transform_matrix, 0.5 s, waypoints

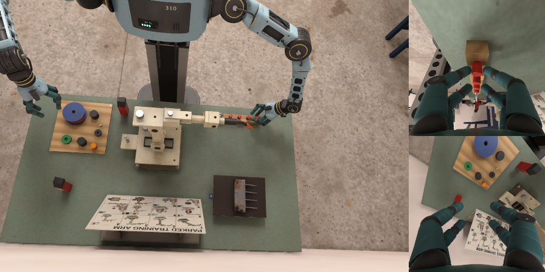R 391 -378 353, 21 15 -97, -57 82 0, 45, tips 19 -31 131, 19 30 131, -19 30 131, -19 -30 131. L 224 463 52, 0 -57 -82, 100 1 0, 19, tips 19 18 131, 19 -17 130, -19 -16 130, -19 16 130. Base. Camera 797 96 1325, -33 9 -94, -5 99 11
right matrix: -0.791 -0.574 0.212 0.391 -0.555 0.819 0.147 -0.378 -0.258 -0.001 -0.966 0.353; gripper: 0.045; thumb: 0.019 -0.031 0.131; index: 0.019 0.030 0.131; middle: -0.019 0.030 0.131; ring: -0.019 -0.030 0.131
left matrix: -0.008 1.000 0.004 0.224 0.820 0.009 -0.572 0.463 -0.572 -0.001 -0.820 0.052; gripper: 0.019; thumb: 0.019 0.018 0.131; index: 0.019 -0.017 0.130; middle: -0.019 -0.016 0.130; ring: -0.019 0.016 0.130
base: 0.000 0.000 0.000

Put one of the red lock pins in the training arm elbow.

right matrix: -0.791 -0.575 0.211 0.391 -0.555 0.818 0.148 -0.378 -0.258 0.000 -0.966 0.353; thumb: 0.019 -0.030 0.131; index: 0.019 0.031 0.131; middle: -0.019 0.031 0.131; ring: -0.019 -0.031 0.131
left matrix: -0.008 1.000 0.005 0.225 0.820 0.009 -0.572 0.463 -0.572 -0.001 -0.820 0.052; gripper: 0.021; thumb: 0.019 0.018 0.130; index: 0.019 -0.018 0.131; middle: -0.019 -0.011 0.131; ring: -0.019 0.009 0.131
